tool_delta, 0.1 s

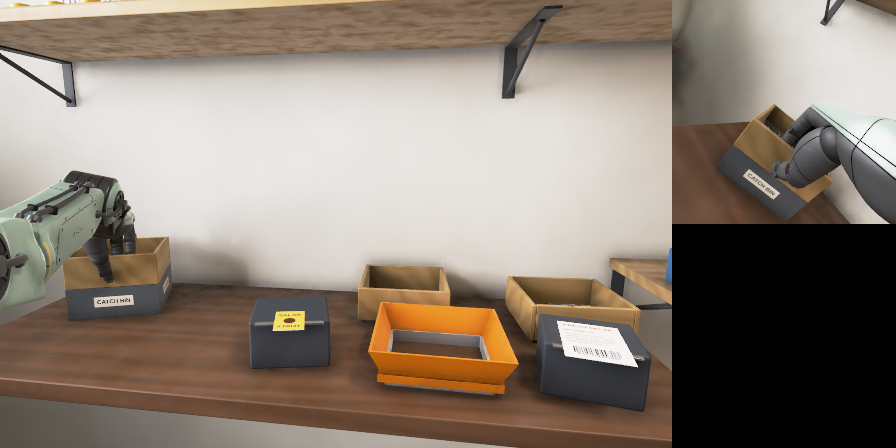R -436 231 813, -13 90 41, -30 -43 85, 9, tips 20 37 149, 27 66 150, 6 63 150, -16 62 146. Base. Camera 332, 0 18 98, 100 0 0

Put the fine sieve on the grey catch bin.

R500511478500500500503t500498500i500503500m500503500r500503500
